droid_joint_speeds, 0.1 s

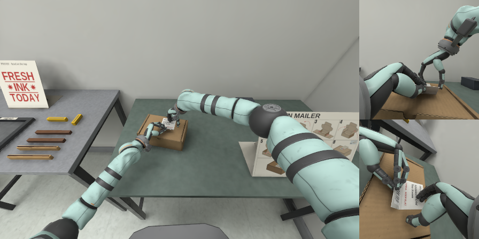R joints 85 25 -83 59 96 -54 28, 608 5 98, -9 -7 -99, 76 64 -11, 45, tips 12 9 104, 17 67 105, 4 68 104. L joints 22 21 -26 93 38 -13 47, 560 53 109, 38 -83 -41, -87 -18 -45, 0, tips 12 -35 103, 18 -39 105, 8 -44 104. Torso joints 268. Base. Head -2 39. Camera 128 -3 598, 71 -3 -70, -4 -100 0

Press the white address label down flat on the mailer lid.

[0.00, 0.00, 0.00, -0.01, 0.01, 0.00, -0.01, 0.39, 0.000, 0.000, 0.000, 0.000, 0.000, 0.000, 0.000, 0.010, -0.002, 0.01, -0.02, 0.02, 0.02, 0.00, -0.05, 0.01, 0.99, -0.070, 0.129, 0.080, 0.010, -0.111, 0.071, 0.017, -0.048, 0.039, -0.001, 0.000, 0.000, 0.00, 0.00, 0.00]
